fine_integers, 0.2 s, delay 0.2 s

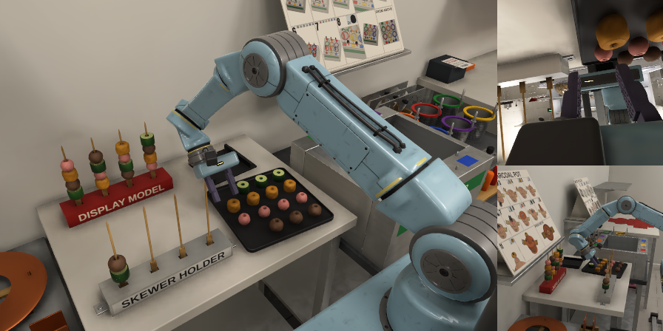R 552 112 65, -65 0 -76, 0 -100 0, 39. Base. Camera -94 481 669, 67 -47 -57, -57 -82 0
55203,11219,6507,-29481,13,10832,3926,0,0,0

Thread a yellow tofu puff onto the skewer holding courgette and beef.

56136,9154,6012,-29475,13,10837,3924,0,-1,0
